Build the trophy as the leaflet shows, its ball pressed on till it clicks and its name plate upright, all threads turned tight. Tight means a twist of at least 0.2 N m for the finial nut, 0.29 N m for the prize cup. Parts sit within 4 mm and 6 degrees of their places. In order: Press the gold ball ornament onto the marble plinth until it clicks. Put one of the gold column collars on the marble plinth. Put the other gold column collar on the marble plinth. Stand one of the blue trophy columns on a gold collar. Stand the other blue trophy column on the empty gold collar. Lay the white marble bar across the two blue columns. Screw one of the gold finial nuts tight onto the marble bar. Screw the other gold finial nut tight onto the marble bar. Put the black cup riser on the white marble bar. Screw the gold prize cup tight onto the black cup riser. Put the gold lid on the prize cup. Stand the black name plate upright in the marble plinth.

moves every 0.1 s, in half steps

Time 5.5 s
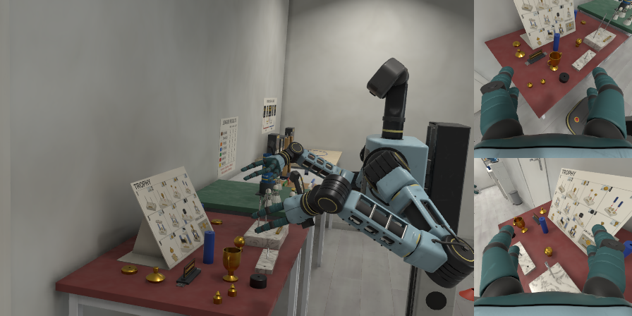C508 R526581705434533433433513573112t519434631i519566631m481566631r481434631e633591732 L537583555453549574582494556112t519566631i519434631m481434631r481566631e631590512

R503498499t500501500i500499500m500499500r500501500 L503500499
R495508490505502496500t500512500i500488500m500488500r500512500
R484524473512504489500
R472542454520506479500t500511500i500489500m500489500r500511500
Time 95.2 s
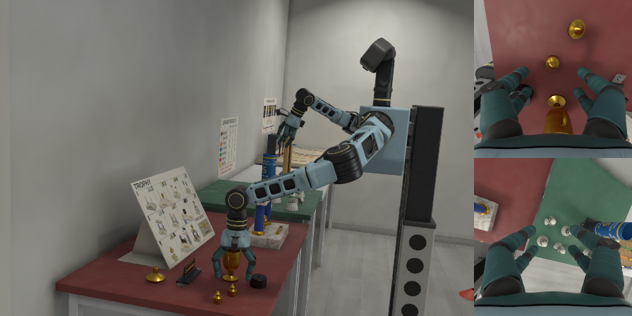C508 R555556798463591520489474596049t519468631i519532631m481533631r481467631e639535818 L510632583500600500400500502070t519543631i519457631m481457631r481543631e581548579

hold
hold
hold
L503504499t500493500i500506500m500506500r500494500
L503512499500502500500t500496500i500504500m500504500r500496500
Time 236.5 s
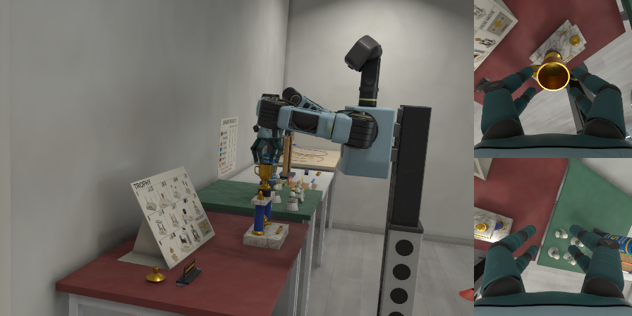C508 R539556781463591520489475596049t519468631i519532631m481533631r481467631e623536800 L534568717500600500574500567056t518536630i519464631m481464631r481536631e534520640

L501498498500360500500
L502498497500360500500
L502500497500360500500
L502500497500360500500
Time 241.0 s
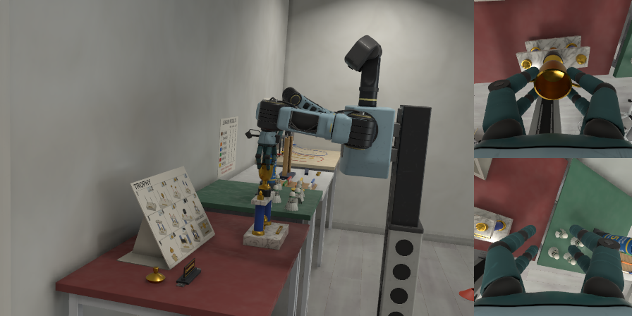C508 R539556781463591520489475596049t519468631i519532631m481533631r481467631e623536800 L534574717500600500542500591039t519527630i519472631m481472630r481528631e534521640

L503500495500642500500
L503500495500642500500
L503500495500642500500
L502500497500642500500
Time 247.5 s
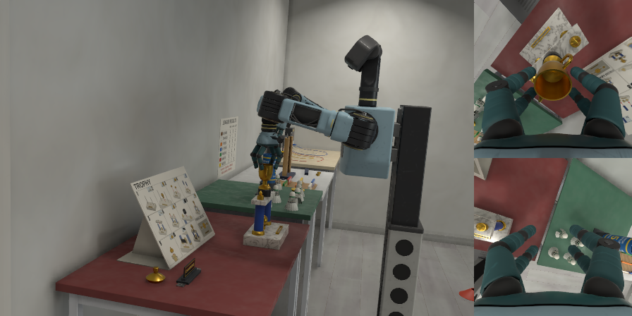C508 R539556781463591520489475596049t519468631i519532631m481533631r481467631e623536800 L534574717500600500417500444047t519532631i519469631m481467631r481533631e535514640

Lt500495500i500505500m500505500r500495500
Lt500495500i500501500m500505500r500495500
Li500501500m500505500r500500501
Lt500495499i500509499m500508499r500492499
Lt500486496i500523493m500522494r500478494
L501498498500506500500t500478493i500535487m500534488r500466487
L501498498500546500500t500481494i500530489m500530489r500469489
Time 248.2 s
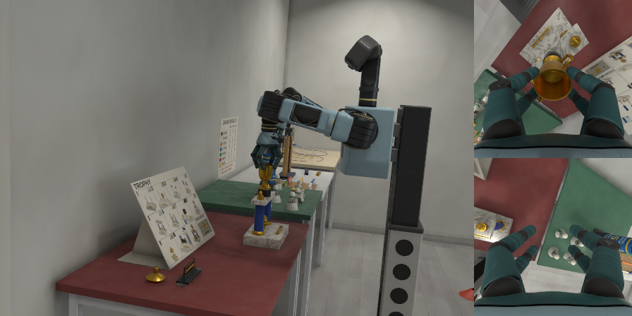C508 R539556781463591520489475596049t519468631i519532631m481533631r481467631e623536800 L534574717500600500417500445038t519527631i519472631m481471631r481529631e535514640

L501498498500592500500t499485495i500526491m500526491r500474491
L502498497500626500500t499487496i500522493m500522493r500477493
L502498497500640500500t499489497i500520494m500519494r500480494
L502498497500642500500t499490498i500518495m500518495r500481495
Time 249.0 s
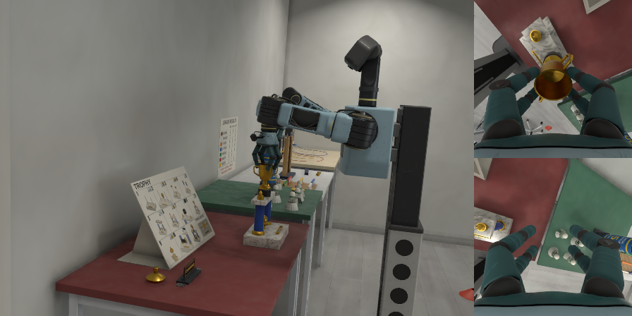C508 R538556781463591520489475596049t519468631i519532631m481533631r481467631e623536800 L534574717500600500438500579038t519527631i519473631m481471631r481530631e534518640

L502498497500642500500
L502498497502644501500
L504498498500644500500
L502498497500642500500
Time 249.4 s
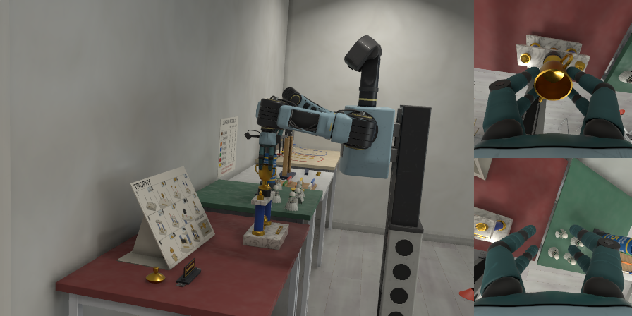C508 R538556781463591520489475596049t519468631i519532631m481533631r481467631e623536800 L534574717500600500520500598038t519527631i519473631m481471631r481529631e534520640

L502498497500642500500
L503498495500642500500
L503498495500642500500
L503498495500642500500
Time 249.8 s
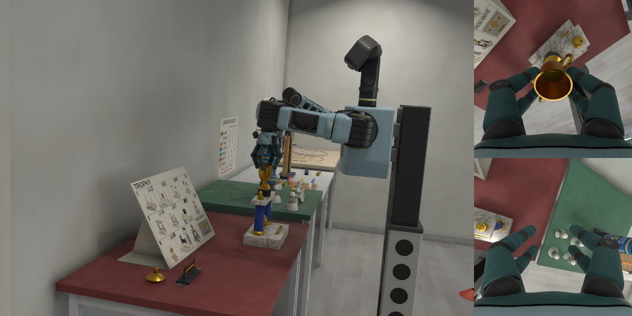C508 R539557781463591520489475596049t519468631i519532631m481533631r481467631e623536800 L534574717500600500587500550038t519527631i519473631m481471631r481529631e534521640

L503498495500642500500
L503498495500642500500
L503498495500644500500
L501498494500644500500
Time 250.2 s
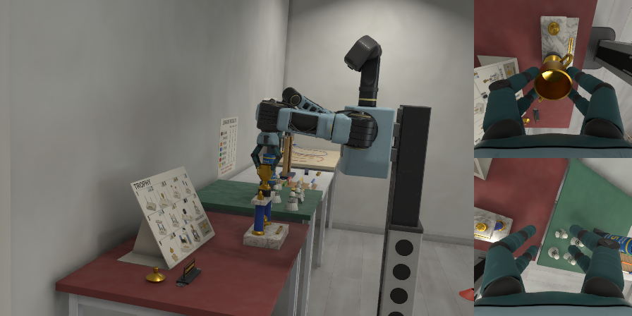C508 R539557781463591520489475596049t519468631i519532631m481533631r481467631e623536800 L534574717500600500594500467038t519527631i519472631m481471631r481529631e534522640

L501498494500642500500
L500498496500642500500
L500498496500634500500
L500498496500594500500
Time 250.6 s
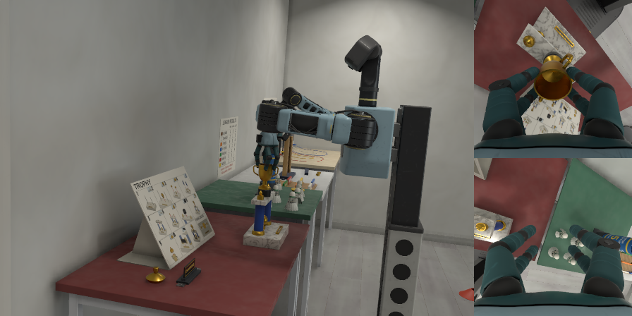C508 R539556781463591520489475596049t519468631i519532631m481533631r481467631e623536800 L534574717500600500538500407038t519527631i519472631m481471631r481529631e533523640

L500498496500550500500
hold
hold
hold
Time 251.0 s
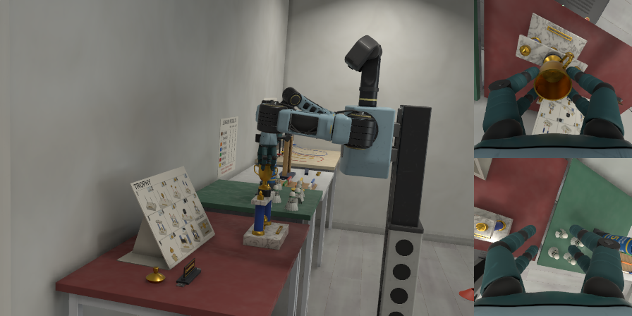C508 R539556781463591520489475596049t519468631i519532631m481533631r481467631e623536800 L534574717500600500516500401039t519527631i519472631m481471631r481529631e533523640

Lt499493498i500513497m500513497r500486497
Lt500498499i500505499m500505499r500495499
Lt500501500i500499500m500499500r500501500
Lt500503500i500497500m500497500r500503500
Lt500505500i500495500m500495500r500505500
Lt499509500i500493500m500493500r500508500
Li500493500r500505500
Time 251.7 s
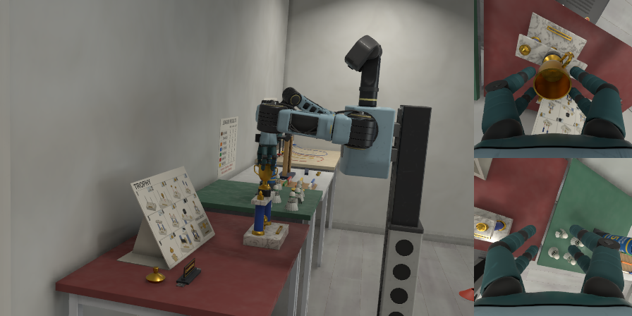C508 R538556781463591520489475596049t519468631i519532631m481533631r481467631e623536800 L534574717500600500517500401052t519534631i519466631m481465631r481535631e533523640

Lt499504500i500496500m500498500r500502500
L504496498i500499500
L504484498
L502470497500498500500
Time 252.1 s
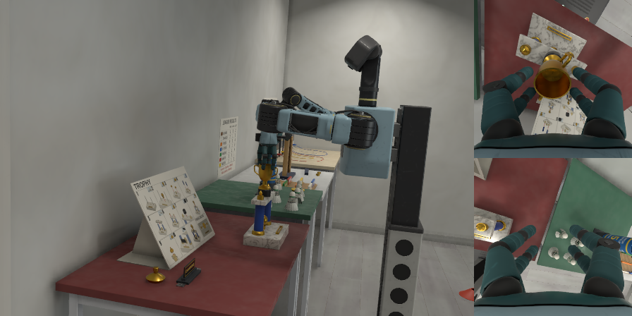C508 R538556781463591520489475596049t519468631i519532631m481533631r481467631e623536800 L534573717500600500517500401057t518537631i519463631m481463631r481536631e534523640

L502466497500484500500
L501472498500466500500
L501484498500440500500
L501492498500414500500
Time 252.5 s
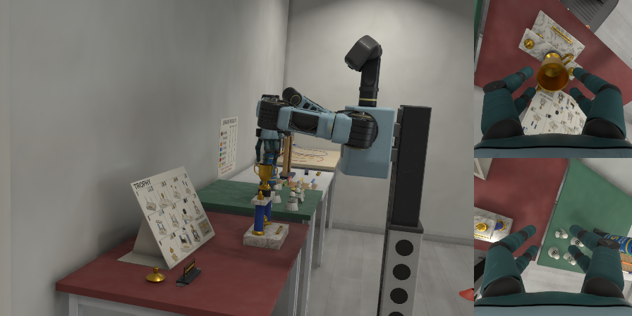C508 R539556781463591520489475596049t519468631i519532631m481533631r481467631e623536800 L534568717500600500540500408057t518537631i519463631m481464631r481536631e534520641

L502496497500390500500
L502498497500374500500
L502498497500364500500
L502500497499360502500
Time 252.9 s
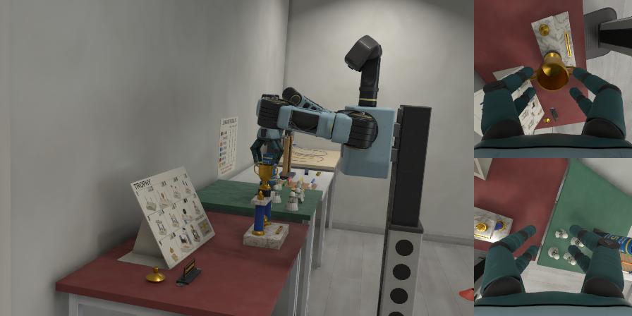C508 R539556781463591520489475596049t519468631i519532631m481533631r481467631e623536800 L534568717501600500592499460057t518537631i519463631m481464631r481536631e534519640

L502500497499358502500
L502500497502358501500
L502498497502360501500
L502498497502360501500
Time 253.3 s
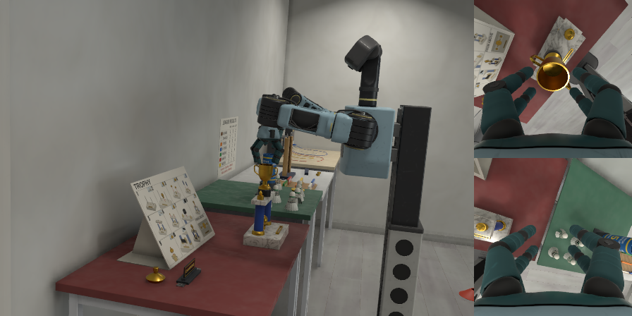C508 R539556781463591520489475596049t519468631i519532631m481533631r481467631e623536800 L534568717500600500591500542057t518537631i519463631m481464631r481536631e534518640

L502498497500360500500
L501498498500358500500
L501498498500358500500e504482500
L501500498500358500500
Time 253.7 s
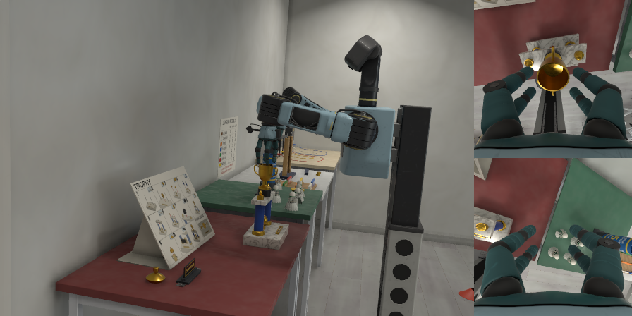C508 R539556781463591520489475596049t519468631i519532631m481533631r481467631e623536800 L534568717500600500528500596057t518537631i519463631m481464631r481536631e534516640

L502500497500360500500
L502498497500360500500
L502498497500360500500
L502498497500358500500
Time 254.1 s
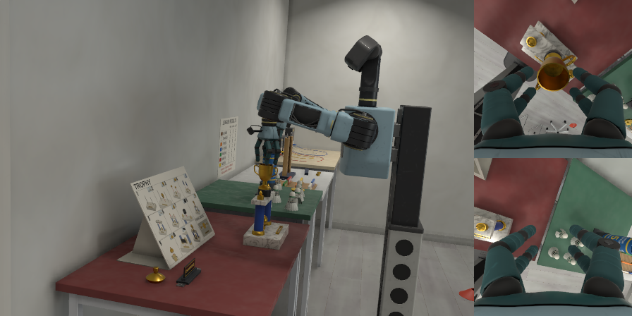C508 R539556781463591520489475596049t519468631i519532631m481533631r481467631e623536800 L534568717500600500447500585057t518537631i519463631m481464631r481536631e535514640

L502498497500358500500
L502498497500358500500
L501500498500360500500
L501500498500362500500
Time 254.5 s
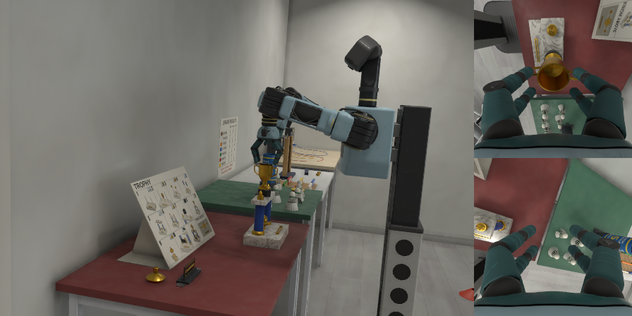C508 R539556781463591520489475596049t519468631i519532631m481533631r481467631e623536800 L534568717500600500401500516057t518537631i519463631m481464631r481536631e535511640

L501500498500372500500
L502498497500386500500
L502500497500410500500
L502504497500434500500
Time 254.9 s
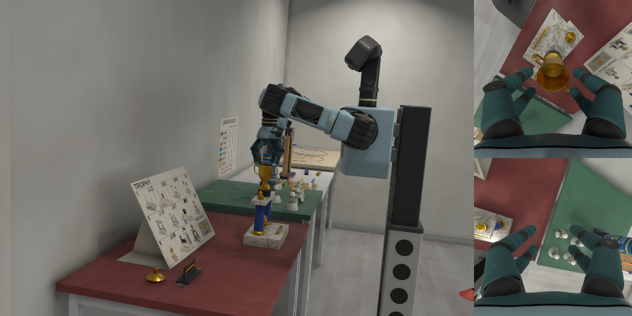C508 R539556781463591520489475596049t519468631i519532631m481533631r481467631e623536800 L534569717500600500412500453057t518537631i519463631m481464631r481536631e536509640

L502514497500462500500
L502524497
L502528497
L501526498
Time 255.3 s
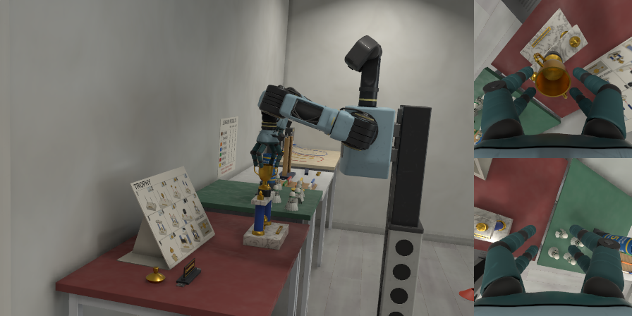C508 R539556781463591520489475596049t519468631i519532631m481533631r481467631e623536800 L534573717500600500418500443057t518537631i519463631m481464631r481536631e536510640

hold
hold
L502500497
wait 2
Lt500494500i500506500m500506500r500494500
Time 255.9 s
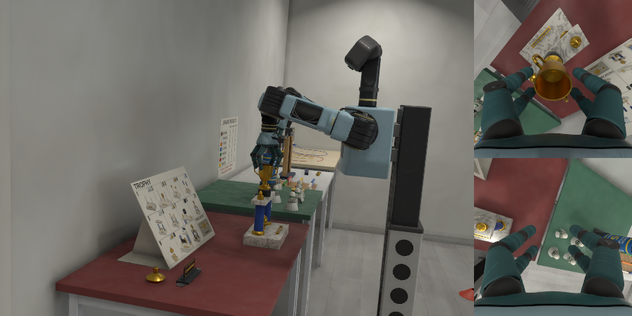C508 R539556781463591520489475596049t519468631i519532631m481533631r481467631e623536800 L534574717500600500418500443057t518536631i519464631m481464631r481536631e536511641

Lt500497500i500504500m500504500r500496500
Lt500488499i500518497m500518497r500482497
Lt500495500i500505500m500505500r500495500
Lt500495500i500505500m500500501r500501500
Lt500493499i500512498m500513498r500487498
Lt500482495i500529490m500531490r500470490
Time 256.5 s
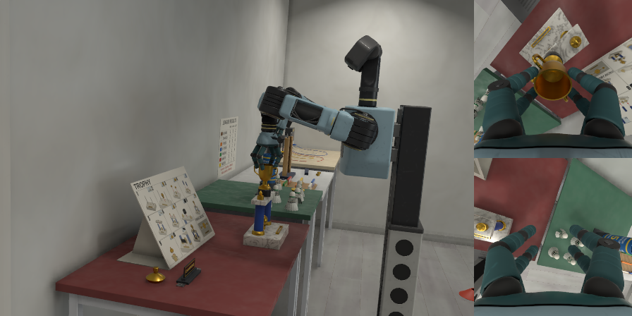C508 R539556781463591520489475596049t519468631i519532631m481533631r481467631e623536800 L534574717500600500418500443042t518529631i519471631m481470631r481530631e536511641

Lt500472490i500542480m500544479r500457480
L502500497500508500500t500473490
L499500497500546500500i500539481m500541480
L499498497500590500500t499476491i500537482m500539481r500461482
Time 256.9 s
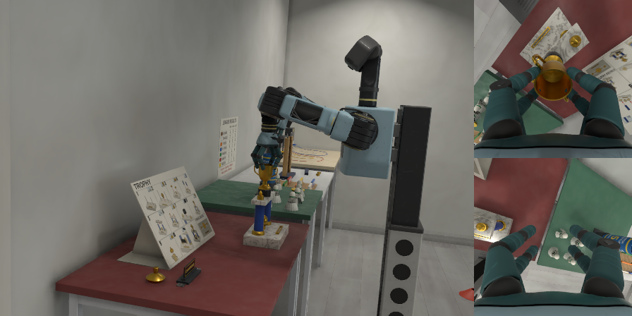C508 R539556781463591520489475596049t519468631i519532631m481533631r481467631e623536800 L534574717500600500414500450037t519527630i519474631m481472631r481528631e536511640

L499498497500622500500t499477492i500536483m500538483r500462483
L501500498500636500500t499478493i500535484m500537484r500463484
L501500498500640500500m500536484r500464484
L502500497500640500500t499479493
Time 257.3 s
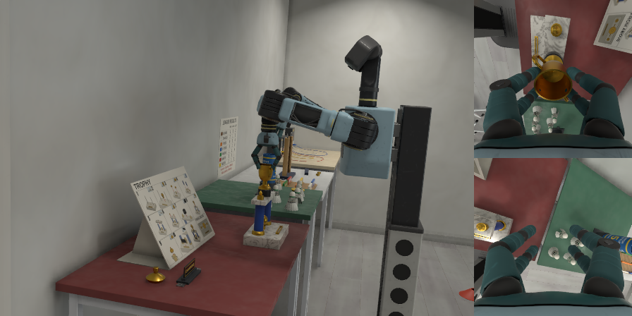C508 R539556781463591520489475596049t519468631i519532631m481533631r481467631e623536800 L534574717500600500403500524037t519527630i519474631m481472631r481528631e535514640

L502500497500640500500i500534485
L502500497500640500500
L502500497500640500500
L502500497502638501500
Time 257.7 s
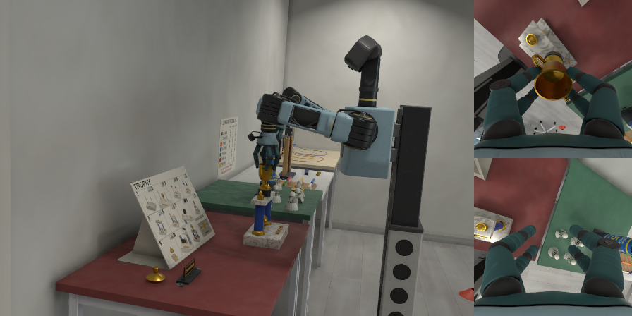C508 R538556781463591520489475596049t519468631i519532631m481533631r481467631e623536800 L534574717500600500453501588037t519527630i519474631m481472631r481528631e534516640

L502500497502638501500
L504500498502640501500
L504500498500640500500
L502500497500640500500
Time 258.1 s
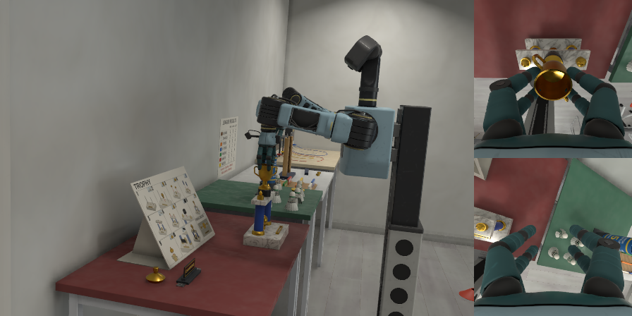C508 R538556781463591520489475596049t519468631i519532631m481533631r481467631e623536800 L534574717500600500534500594037t519527630i519474631m481472631r481528631e534518640

L503500495500640500500
L503500495502640501500
L503500495500640500500
L503500495500636500500
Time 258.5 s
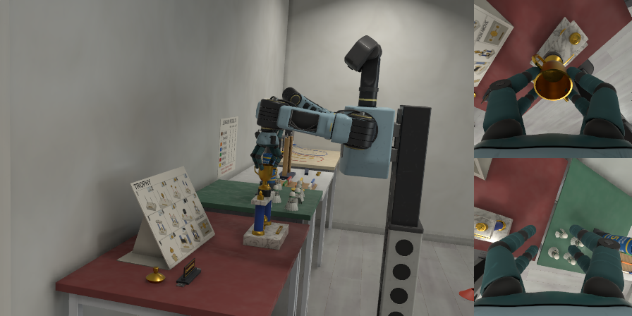C508 R539557781463591520489475596049t519468631i519532631m481533631r481467631e623536800 L534574717500600500593500538037t519527630i519474631m481472631r481528631e534520640

L503498495500628500500
L503498495500614500500
L501498494500596500500
L501498494500582500500
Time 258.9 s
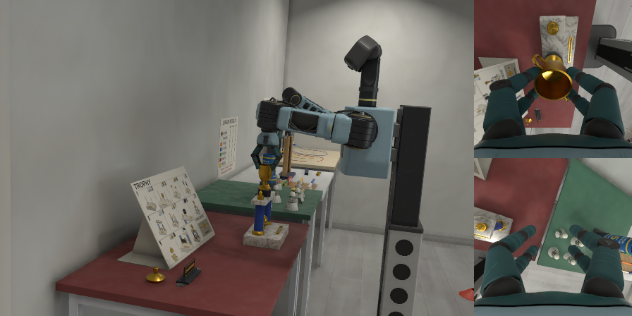C508 R539557781463591520489475596049t519468631i519532631m481533631r481467631e623536800 L534574717500600500595500468037t519527630i519474631m481472631r481528631e534521640

L501498494500570500500
L501498494500562500500
L501498494500556500500
L500498496500548500500
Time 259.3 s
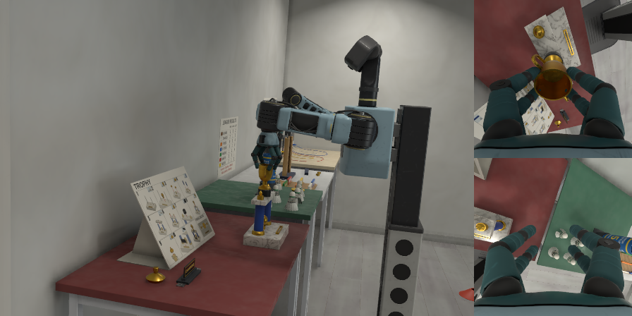C508 R539557781463591520489475596049t519468631i519532631m481533631r481467631e623536800 L534574717500600500576500435037t519527630i519474631m481472631r481528631e534522640

L500498496500534500500i501534484m501536484r501464484
Li501534485m501536484r501464485
Li501534484m501536484r501464484
Li501534484m501536484r501465484
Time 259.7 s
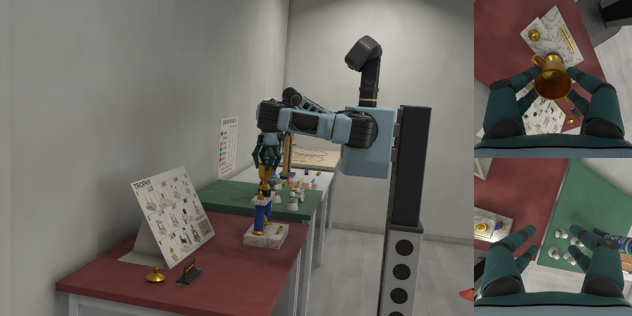C508 R539556781463591520489475596049t519468631i519532631m481533631r481467631e623536800 L534574717500600500566500425038t520527630i519473631m481472631r481528630e534522640

Li501534485m501535485r501465485
L500498496500504500500i502534485m502535485r501465485
L500498496500510500500i502535485m502536484r502465485
L500498496500516500500i502535485m502536484r502465485
L500498496500514500500i502535485m502536484r502465485
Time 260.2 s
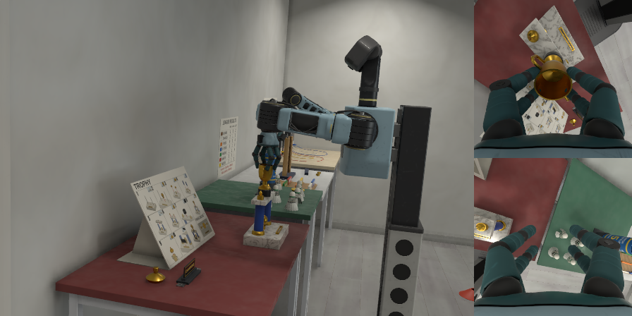C508 R539556781463591520489475596049t519468631i519532631m481533631r481467631e623536800 L534574717500600500562500422038t520527630i519473631m481472631r481528631e534522640

Li502534485m502535485r502465485
Li502534485m502535485r502465485
L500498496500504500500i502534485m502535485r502465485
Li502534485m502535485r502465485
Li502534485m502535485r502465485
Lt499484496i502527490m502527490r502473490
Lt499495499i501510498m501510498r501490498
Lt500501500i500499500m500499500r500501500
Lt500503500i500497500m500497500r500503500
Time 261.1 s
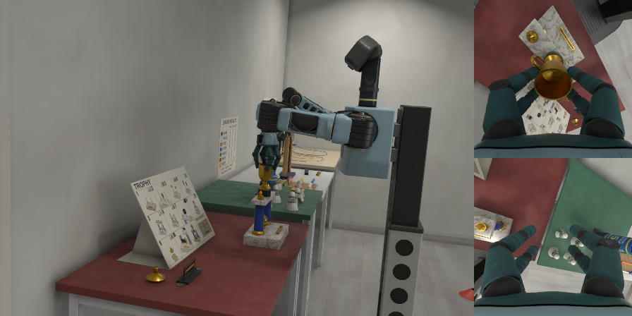C508 R539556781463591520489475596049t519468631i519532631m481533631r481467631e623536800 L534574717500600500561500420040t520528630i519472631m481472631r481529631e534522640

Lt500505500i500496500m500495500r500505500
L502500497t499509500i500492500m500491500r500508500
Lt499508501i500491500
Lt499504501i500494500m500495500
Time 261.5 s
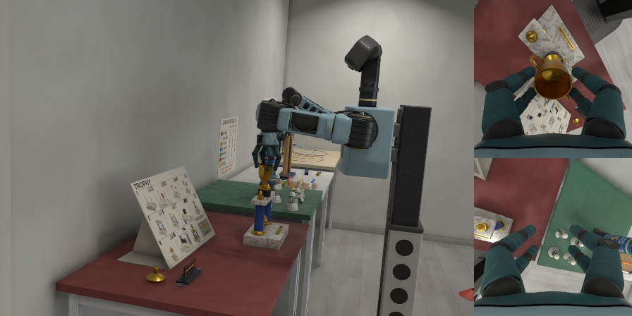C508 R538556781463591520489475596049t519468631i519532631m481533631r481467631e623536800 L534574717500600500560500420055t519536630i519465631m481464631r481535631e534522640

Li500498500r500502500
hold
L502496497
L502480497
L500464496502498501500
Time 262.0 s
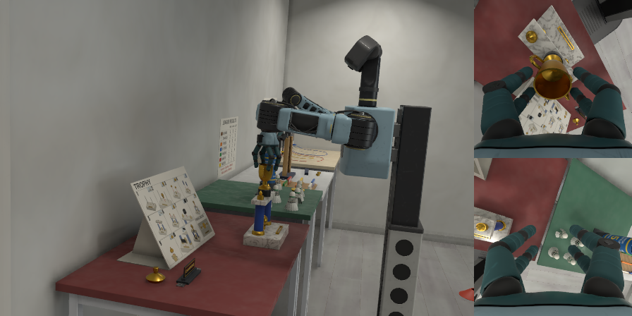C508 R538556781463591520489475596049t519468631i519532631m481533631r481467631e623536800 L534574717500600500560500420058t519537631i519463631m481463631r481537631e534521640

L496450491502486504500
L488448478507472507500
L463454449511454512500
L437466419518442513500
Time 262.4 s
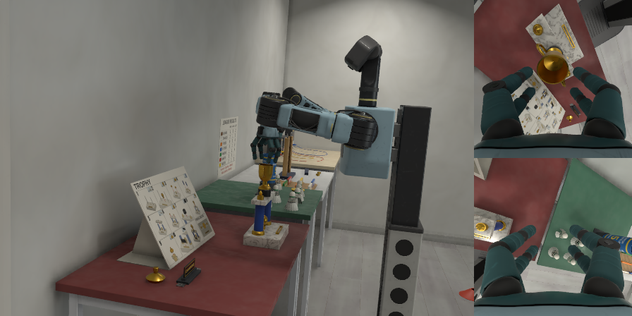C508 R539557781463591520489475596049t519468631i519532631m481533631r481467631e623536800 L532565714496600503570505429058t519537631i519463631m481463631r481537631e533517635

L418482397520438513500
L412494389521442511500
L412506389521446508500e498508371
L412514391519450507500
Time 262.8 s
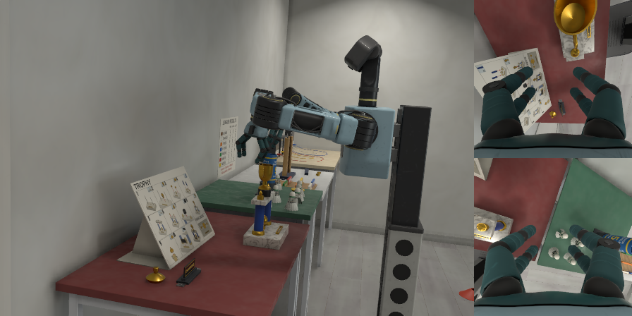C508 R538556780463591520489475596049t519468631i519532631m481533631r481467631e623536800 L517563696486598513590518459058t519537631i519463631m481463631r481537631e530517613

L414524392519452507500
L414532392520452505500
L414540392520452505500
L416548393520452503500
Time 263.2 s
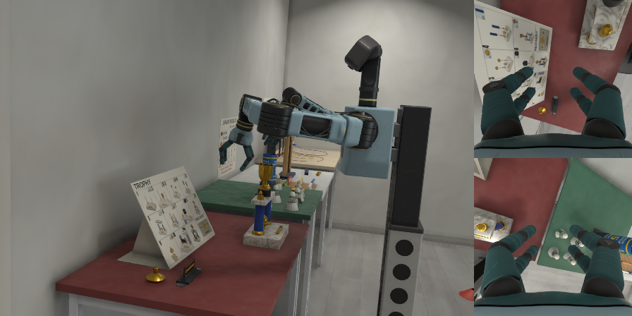C508 R539556781463591520489475596049t519468631i519532631m481533631r481467631e623536800 L501568678478595520596525490058t519537631i519463631m481463631r481537631e534522593

L419556395520452503500
L423562400520452503500
L426568402518450504500
L429572402517450503500
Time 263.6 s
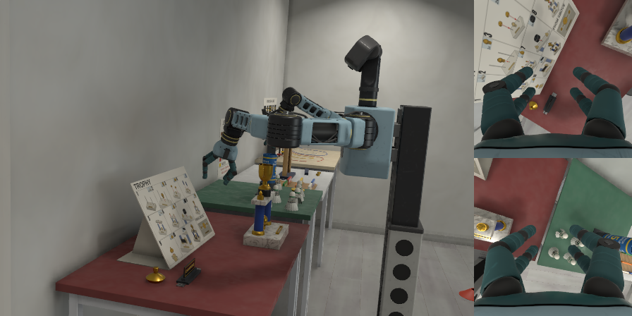C508 R538556781463591520489475596049t519468631i519532631m481533631r481467631e623536800 L487579660470593523595525521058t519537631i519463631m481463631r481537631e540528580

L434576402517448503500
L435580403517448503500
L438582403515448502500e525524471
L441582402515448502500e520522479
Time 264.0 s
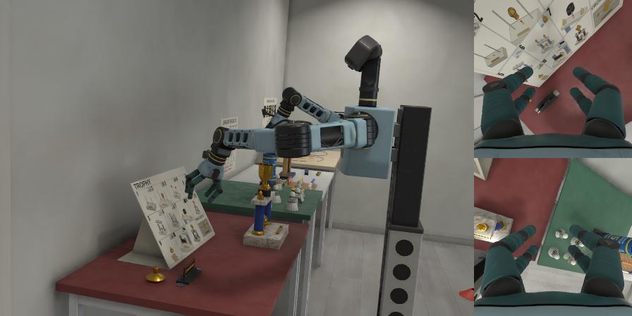C508 R538556781463591520489475596049t519468631i519532631m481533631r481467631e623536800 L476593643462590522583523551058t519537631i519463631m481463631r481537631e545534573

L442578400515446502500e513520487
L443576399515446502500
L442572396514444504500
L442568393513444506500
